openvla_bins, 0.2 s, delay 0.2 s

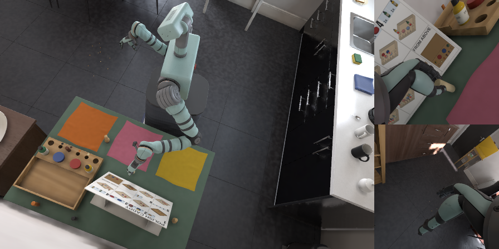R -410 -533 1607, -3 44 90, -98 -17 5, 81, tips 13 -10 103, 18 89 104, 3 90 105. L -315 262 1326, -19 41 89, 56 -70 44, 13, tips 13 -24 104, 18 -50 105, 4 -50 105. Base. Camera 2214, 19 -41 -89

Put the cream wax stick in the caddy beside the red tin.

128 128 128 128 128 128 255 128 128 128 128 128 128 128 128 128 126 114 104 128 128 128 0 128 128 128 128 128 128 128 128 128 128 128 128
